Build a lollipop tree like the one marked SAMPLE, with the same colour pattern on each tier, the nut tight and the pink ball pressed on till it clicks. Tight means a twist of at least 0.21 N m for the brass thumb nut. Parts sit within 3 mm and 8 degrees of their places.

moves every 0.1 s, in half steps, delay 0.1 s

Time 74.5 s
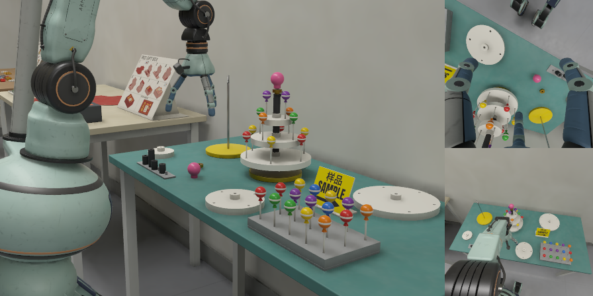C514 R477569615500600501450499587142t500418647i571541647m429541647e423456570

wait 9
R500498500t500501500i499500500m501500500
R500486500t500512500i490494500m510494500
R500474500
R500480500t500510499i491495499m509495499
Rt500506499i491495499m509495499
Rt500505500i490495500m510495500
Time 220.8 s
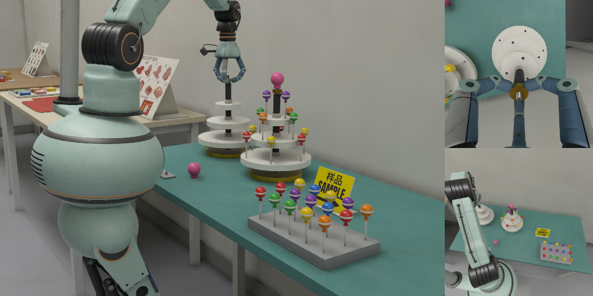C514 R497566728500600500533500594023t500481631i517508632m483511632e462469657

R502498499501616498500
R502498499501614498500
R502498499502616499500
R503498497502616501500
R501498496500616500500
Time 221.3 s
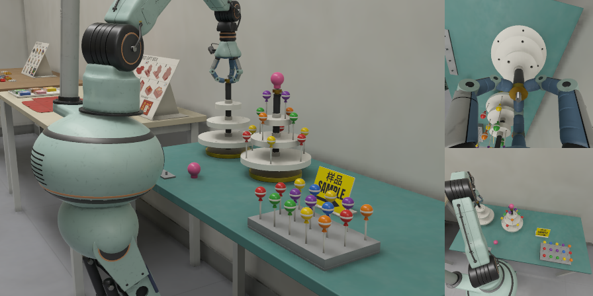C514 R497566729500600500599500513023t500480631i516508632m482510632e462469658

R501500496501616498500
R501500498501616498500
R499498498500616500500
R499498498500616500500
R499500498501614498500
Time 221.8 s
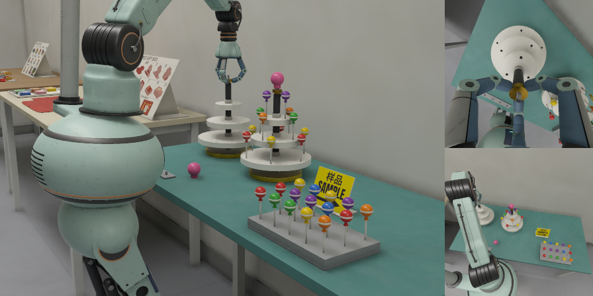C514 R497566729499600500555500417023t500480631i516508632m482510632e462470658

R499498498501614498500
R498498499501608498500
R498500499501568498500
hold
hold
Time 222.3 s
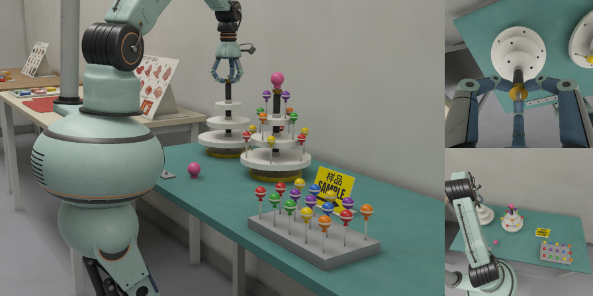C514 R498566728500600500475500403023t500480631i516508632m482510632e462469657

hold
Rt500503498i493499496m506495496
R498498499500494500500t500499500i499500500m501500500
R498498499500486500500t500498500i502501500m498501500
R498500499500474500500t500496500i503502500m497502500
R500500500498438501500
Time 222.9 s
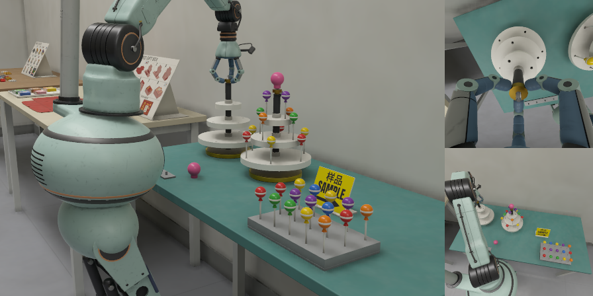C514 R497566728500600501482501402027t500478632i518509633m481511632e462469657

R500500500498402501500
R500500500500388500500i502502500
R500500500500384500500
R500500500499384502500t500500501
R500500500499384502500
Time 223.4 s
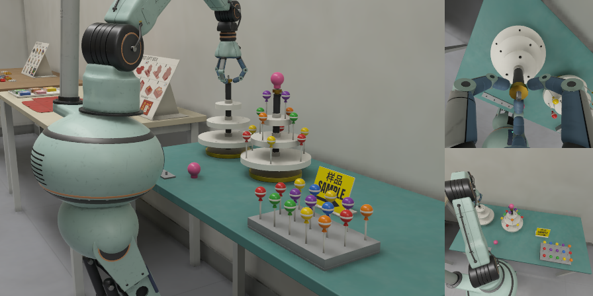C514 R497566728500600500569500428033t500475632i521512633m479512632e462469657

R500500500499384502500
R501500498500384500500
R501500498500382500500
R500500500499384502500
R500500500498384501500
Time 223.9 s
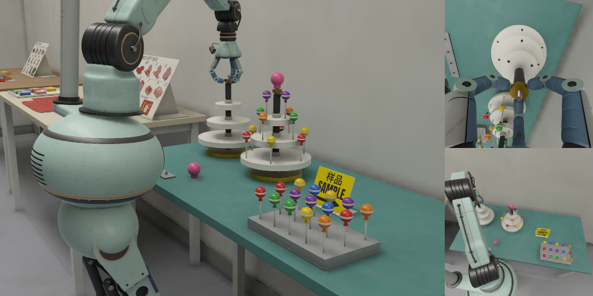C514 R497566728500600500595500531033t500475633i521512633m479512632e462469657

R502500501498384499500
R500500500500384500500
R500500500499384502500
R500500500499384502500
R502500501499384502500
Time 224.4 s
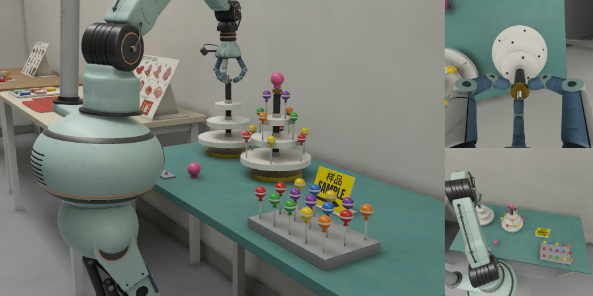C514 R497566728500600500515500599033t500475633i521512633m479512632e462469657

R502500501500386500500
R499500502498386499500
R498500501498384499500
R500500500499384502500
R500500500499382502500
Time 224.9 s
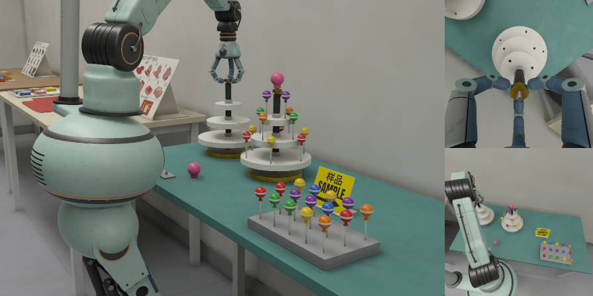C514 R497566729500600500418500558033t500475633i521512633m479512632e462469657

R500500500500384500500
R500500500500384500500
R500500500500384500500
R500500500500386500500
R500500500499392502500
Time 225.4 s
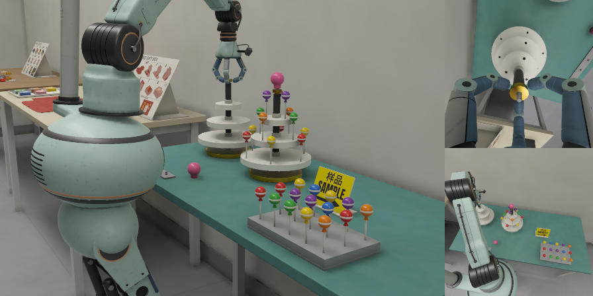C514 R497566729500600500412500452033t500475633i521512633m479512632e462469657

R500500500500432500500
hold
R500500500500496500500
R500500500
hold
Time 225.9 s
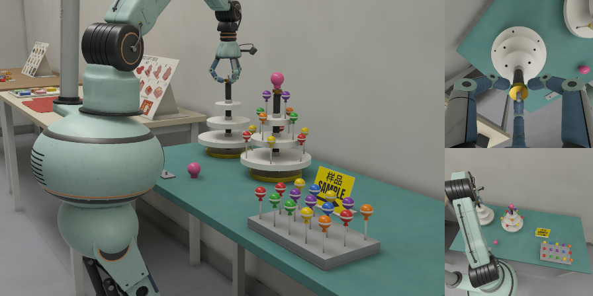C514 R497566729500600500439500421033t500475633i521512633m479512632e462469657

R500500500500502500500t500505500i496498500m504498500
R500500500500504500500
R500500500500504500500t500505500i496498500m504498500
R500500500500506500500t500501500i496497500m499501500
R500500500500510500500t500500499i497498498m503498498
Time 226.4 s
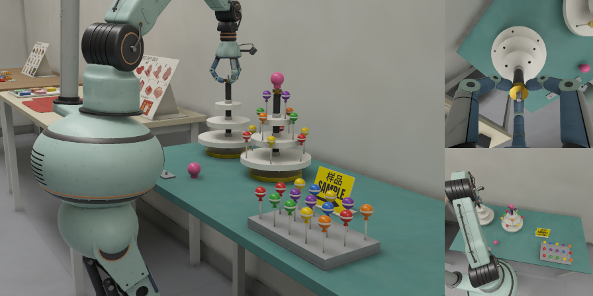C514 R497566729500600500437500422026t500480633i518511633m481511633e462469657

R500500500500516500500t500504497i493496495m508495495
R500500500500528500500t500506496i491496494m510494494
R500500500500562500500i492496495
R502500501501598498500t500505497
R502500501501614498500i491496495m508494495
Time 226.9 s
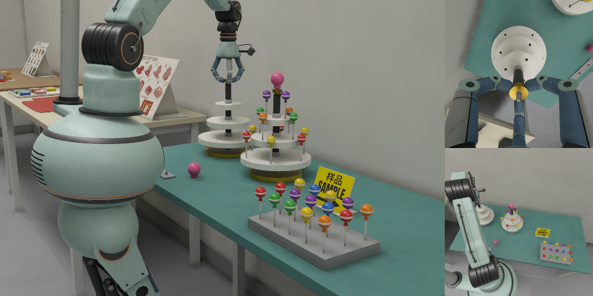C514 R497566729500600500412500452024t500480632i517509632m482511632e462469657

R500498500500614500500t500506497i490495494m509493494
R502498501500616500500t500507496i489495493m510492493
R502500501500616500500i488495493m511492493
R501500498501614498500i488494492
R502498499501616498500
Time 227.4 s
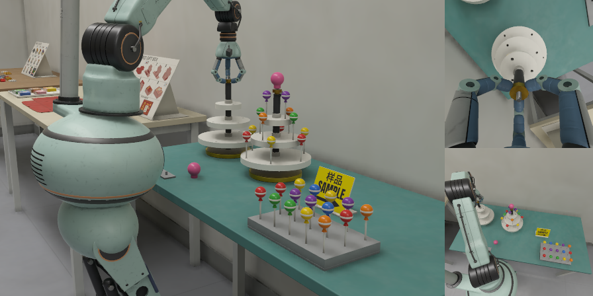C514 R497566729500600500417500556024t500481632i517509632m483510632e462469657

R502498499500616500500
R501500498502616501500
R501500498502614499500
R501498498501616498500
R501498498500616500500
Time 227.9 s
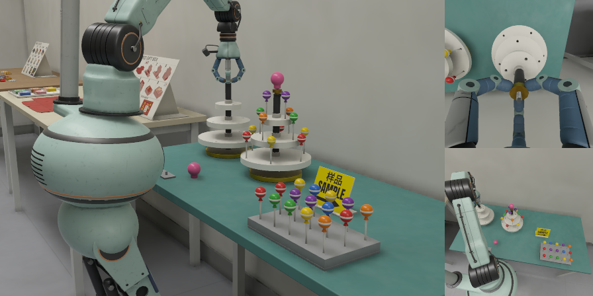C514 R497566728501600500512500599023t500481632i517509632m483510632e462469657

R501500498500616500500
R501498498500616500500t500506497i489497494m508493495
R500498500502614499500t500507496i487497493m508493494
R500500500502616499500t500504497i489499495m505494496
R500498500500616500500t500505497
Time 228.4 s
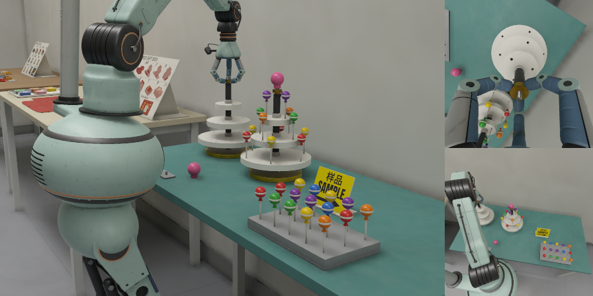C514 R497566728500600500594500534023t500481632i519508632m484510632e462469657

R502500501500616500500t500506496i487499493m507494495
R501500498501612498500t500507496i486499492m508492493
R501500498501584498500i486501493m508489493
R501500498500554500500i485502493m507488493
R501498498500480500500i485503493m507487493
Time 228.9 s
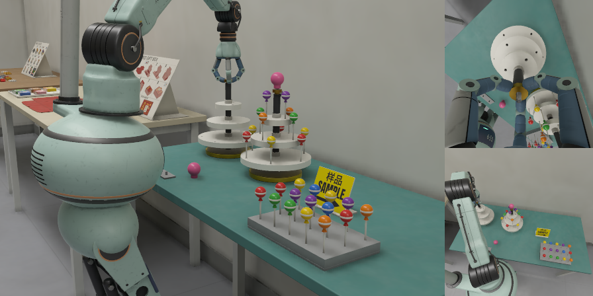C514 R497566729500600500584500445023t500481631i518505631m485513631e462469658

Rm506486493
R498500499
Ri491495495
hold
R497498497500504500500t500511494i489492492m512487490
R495498496500510500500t500512493i488492491m512486489
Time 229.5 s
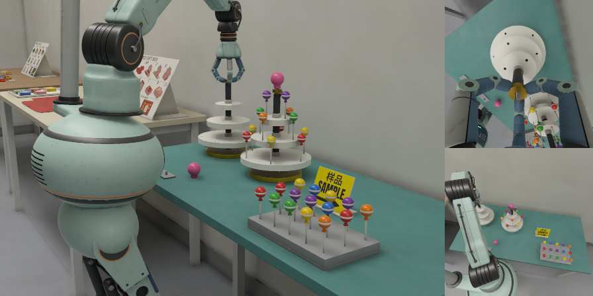C514 R498566729500600500590500457022t500480632i513511631m483510631e462469658

R493498496500516500500i487492491m512486489
R493498496500518500500i487492491
R495498496500520500500
R494498498500520500500
R494498498500518500500m509484490
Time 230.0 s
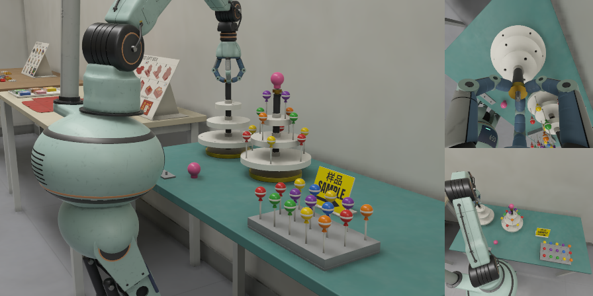C514 R498566728500600500583500445022t500480632i515509631m486511631e462469657

R494498498500520500500
R494498498500518500500
R498500499500494500500
Rt500513492m508483490
hold
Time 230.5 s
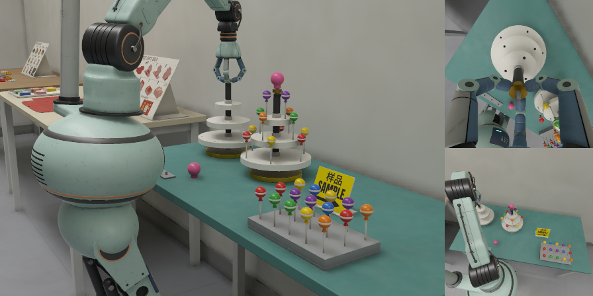C514 R497566728500600500578501437022t500480632i516509631m486511631e462469657

hold
hold
R496498501500508500500
R496498501498516499500t500512492i486493491m508483490
R496498501499518498500
R496498501501518498500
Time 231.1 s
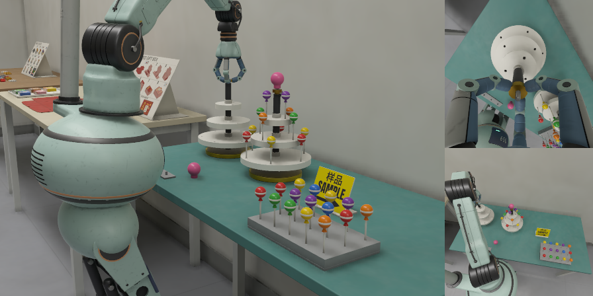C514 R497566728500600500576500435022t500479632i516509631m485511631e462469657

R498500499500496500500
R500500500499488502500
Rt500513492i486495491m507482489
hold
hold
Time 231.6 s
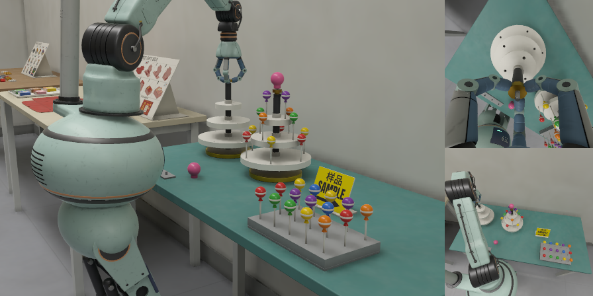C514 R498566728500600500575500434022t500479632i515509631m485510631e462469657

Rt500508495i492496495m507492494
Rt500501499i498499499m501498499
Rt500498500i501501500m499500500
Rt500496500i503502500m496501500
Rt500492501i507505500m492503500
Rt500493500i508506500m490503500
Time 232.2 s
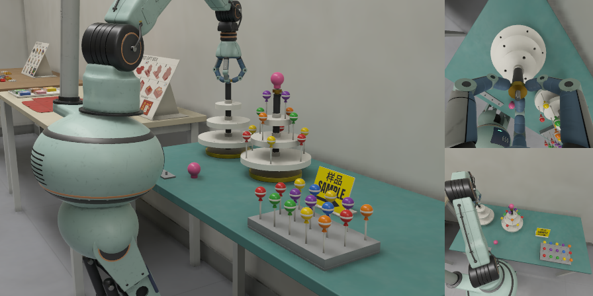C514 R497566728500600500575500434029t500475632i518510631m482512632e462469657

Rt500497500i506504501m493503501
R500500500m497501501
Rt500501500
R500496500
R500488500
R500472500
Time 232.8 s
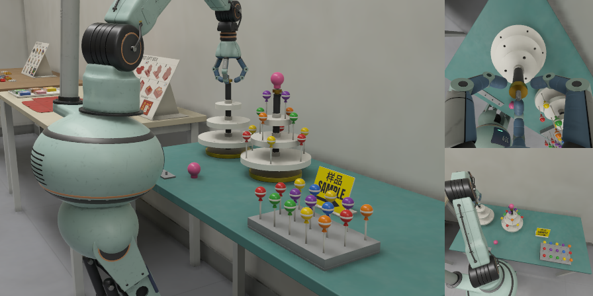C514 R497565728500600500575500434043t500471632i525515632m475515633e462469657

R500456500
R500442500
R500448500
R500472500
hold
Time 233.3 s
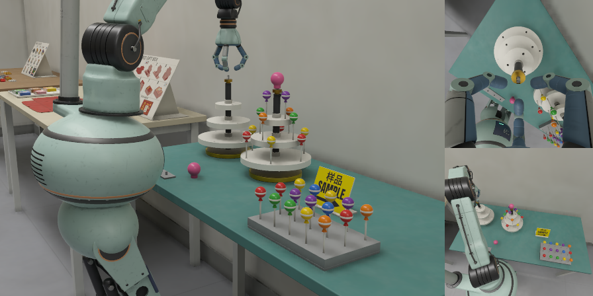C514 R497553728500600500575500434043t500471632i525515632m475515633e461465654

hold
hold
R500500500t500496504i504502504m496502504
Rt500483512i516509512m484509512
Rt500468515i532519515m468519515
Rt500459509i537521509m463522509
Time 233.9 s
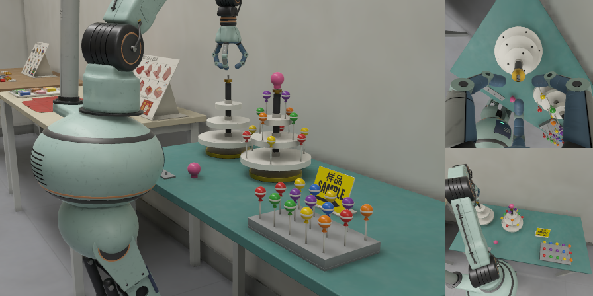C514 R497553728500600500575500434055t500465638i531518638m469518638e461465654

Rt500469502i525514502m475515502
Rt500480498i515509498m485509498
Ri507504499
Rm496502499
hold
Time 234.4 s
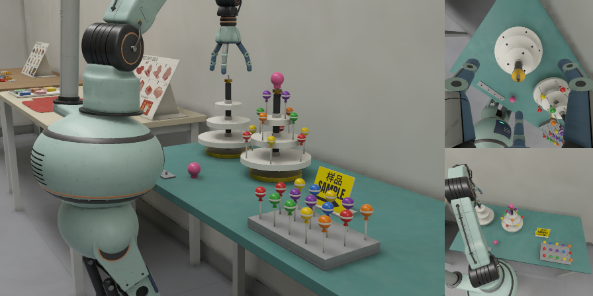C514 R497553728500600500575500434142t500419647i570540647m430541647e461465654

R501500498t500503500i497498500m503498500
R499500477500502500500t500515500i490494500m510494500
R497500447500504500500t500513500i490494500m510494500
R496498420500506500500t500510500i491495500m509495500
R494500400498510499500t500505500i491495500m509495500
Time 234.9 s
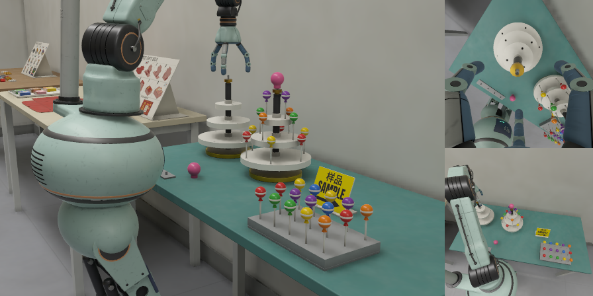C514 R497553723500600500574500433126t500431647i562536647m438536647e460461651

R494502386498514499500t500504500i491495500m509495500
R494504377498518501500t500504500i491495500m509495500
R496506372496524501500t500506500i491495500m509495500
R500508373496526501500t500508500i491495500m509494500
R506512374496526501500t500508500i490494500m509494500
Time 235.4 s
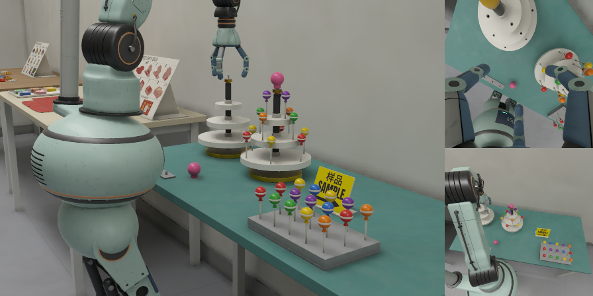C514 R496554691500600499563499422100t500439647i549528647m452528647e455446631

R511514372496526501500t500508500i490494500m510494500
R516516375496524501500t500508500i490494500m510494500
R522518375494524498500t500508500i489494500m511494500
R528520377494524498500t500511500i490494500m510494500
R534522379496524501500t500512500i495497500m505497500
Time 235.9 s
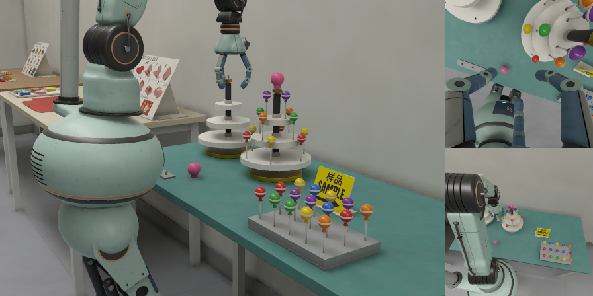C514 R500558656499600497542497409068t500452647i534519647m466519647e452439615

R539526380496524501500t500512500i496498500m504498500
R543528381494522498500t500503499i495497498m506497498
R545528382494522498500t500510497i484491494m516491494
R547528382496522499500t500503499i497498499m503498499
R549530383496522499500t500511498i491495497m508495497
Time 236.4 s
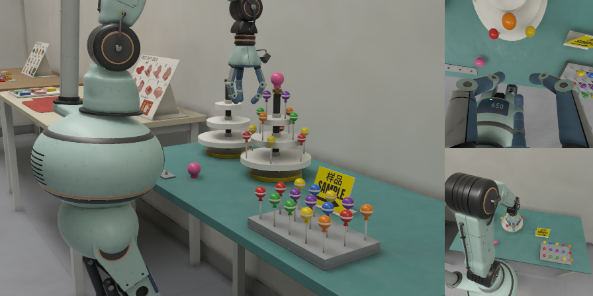C514 R510565623498600494521495402041t500466646i522513645m478513645e457439607

R551530384494520498500t500500502i508505503m492505503
R553530382494520498500
R553530384494520498500
R551530384494520498500t500498500
R551530384494520498500
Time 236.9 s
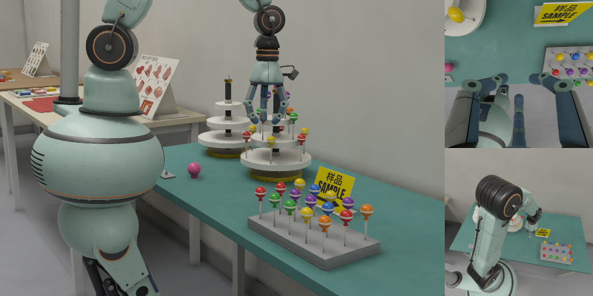C514 R524574591497600493501493400043t500470647i525515646m475515646e471445597

R553532384497520497500
R553532384497518497500m499500500
R551532384494518498500
R551532384494518498500
R551530382496518499500
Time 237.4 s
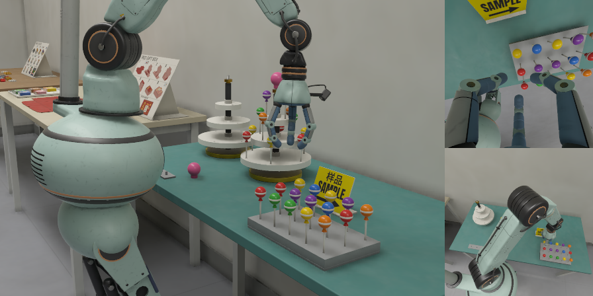C514 R538582560496599491482490402046t500469646i526515647m473515647e485455582

R551530382496516499500
R551532384495514496500
R551532384497512497500
R546528395496508499500
R540526407496506499500
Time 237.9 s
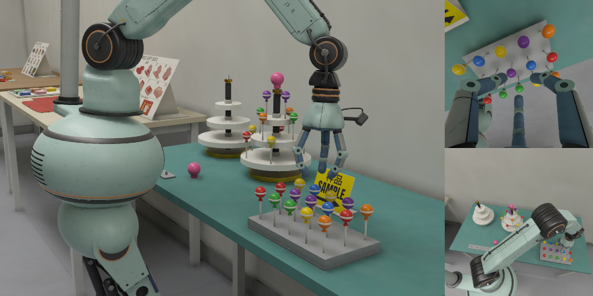C514 R551590528495599490468489406046t500469646i526516647m473515647e496472565

R532520426
R525516443
R515510465
R506504487
R502500499
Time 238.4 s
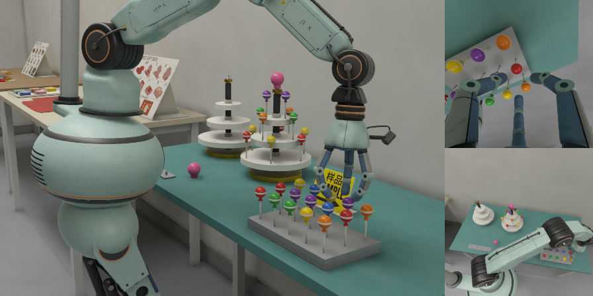C514 R559595510495599489465488407046t500469646i526516647m473515647e500485554

hold
hold
hold
hold
R509524505t500505500i496497500m505498500
R516548509
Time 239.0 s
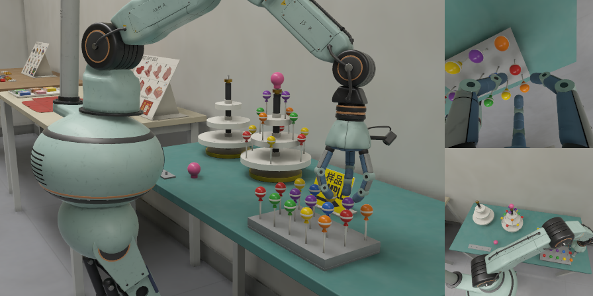C514 R559595509496599488465487407046t500469646i526516647m473515647e500485554

R512552508t500505500i495497500m505497500
R503540503t500505500i495497500m505497500
R498524499501500498500t500505500i495497500m504497500
R498514499t500505500i495497500m505497500
Rt500505500i495497500m505497500
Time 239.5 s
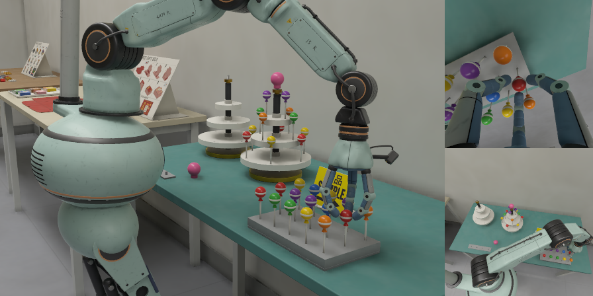C514 R561606511496599488465488407030t500477646i520511647m480512647e504493554

Rt500505500i495497500m505497500
Rt500501500i497499499m502499499
Rt500504498i493496496m507496496
Rt500507496i489494494m511494494
Rt500509496i489494494m512493494
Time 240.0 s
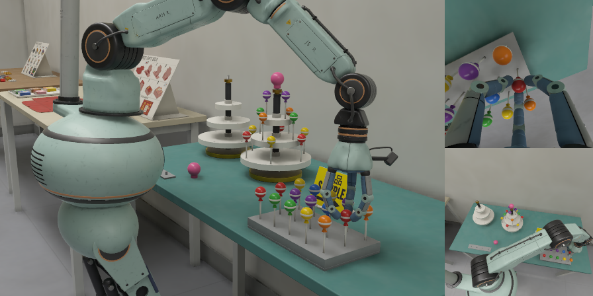C514 R561606511496599488465488407023t500480647i517509647m483510647e504493553

hold
hold
R502482501
R502462501
R499444502
R500430508502498501500
